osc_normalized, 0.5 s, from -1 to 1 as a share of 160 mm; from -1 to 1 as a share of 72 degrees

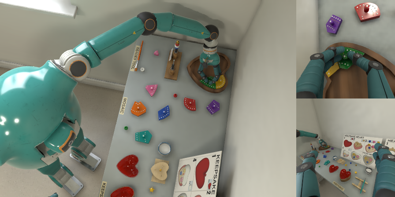R 365 -201 378, 50 86 -7, 86 -51 -1, 126, tips 0 -75 146, 12 74 147, -12 74 147. L 427 641 42, 42 -41 -81, -90 -27 -33, 8, tips 0 12 144, 12 -10 146, -12 -16 147. Base. Camera 601 -98 1592, -21 30 -93, 79 61 2

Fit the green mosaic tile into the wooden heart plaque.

[0.000, 0.000, 0.000, 0.000, 0.000, 0.000, -1.00, 0.000, 0.000, 0.000, 0.000, 0.000, 0.000, 0.000, 0.000, 0.000, 0.028, -0.128, 0.204, 0.040, 0.024, -0.151, 0.60, 0.000, 0.038, 0.007, 0.000, -0.046, 0.006, 0.000, -0.010, 0.001, 0.000, 0.000, 0.000]
